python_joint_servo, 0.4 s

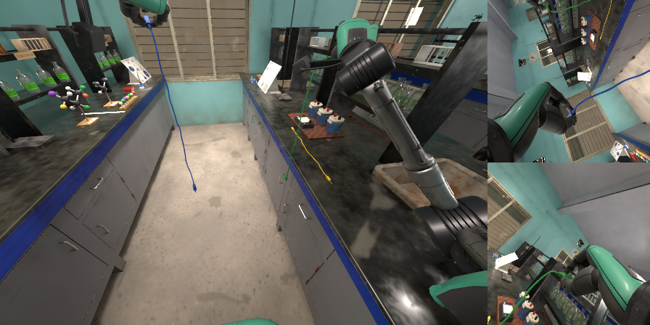R joints 48 45 -20 119 -10 -72 45, 579 -331 506, 80 -39 -47, 44 -16 88, 1, tips 16 35 124, 17 57 125, 7 45 63, -11 43 56, -22 42 51. L joints 87 34 -42 101 47 -76 -45, 586 128 572, 88 32 -34, -34 94 0, 1, tips 15 -35 124, 16 -58 125, 7 -45 64, -10 -42 57, -22 -42 52. Torso joints 369. Base. Head -8 38. Camera 96 -12 558, 77 -11 -63, -14 -99 0
right.servo_j([0.833, 0.779, -0.350, 2.075, -0.177, -1.255, 0.777])
right.gripper.move(0.001)
right.move_thumb(0.016, 0.035, 0.124)
right.move_index(0.017, 0.057, 0.125)
right.move_middle(0.007, 0.045, 0.063)
right.move_ring(-0.011, 0.043, 0.056)
right.move_little(-0.022, 0.042, 0.051)
left.servo_j([1.518, 0.585, -0.726, 1.761, 0.825, -1.328, -0.777])
left.gripper.move(0.001)
left.move_thumb(0.015, -0.035, 0.124)
left.move_index(0.016, -0.058, 0.125)
left.move_middle(0.007, -0.045, 0.064)
left.move_ring(-0.010, -0.042, 0.057)
left.move_little(-0.022, -0.042, 0.052)
torso.move(0.369)
base.move(0.000, 0.000, 0.000)
head.move(-0.139, 0.662)

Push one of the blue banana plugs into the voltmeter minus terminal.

right.servo_j([0.841, 0.782, -0.345, 2.065, -0.172, -1.254, 0.771])
right.gripper.move(0.000)
right.move_thumb(0.019, 0.050, 0.119)
right.move_index(0.019, 0.041, 0.119)
right.move_ring(-0.010, 0.043, 0.056)
right.move_little(-0.021, 0.041, 0.052)
left.gripper.move(0.000)
left.move_thumb(0.016, -0.042, 0.122)
left.move_index(0.017, -0.051, 0.123)
left.move_middle(0.007, -0.045, 0.063)
left.move_little(-0.021, -0.041, 0.051)
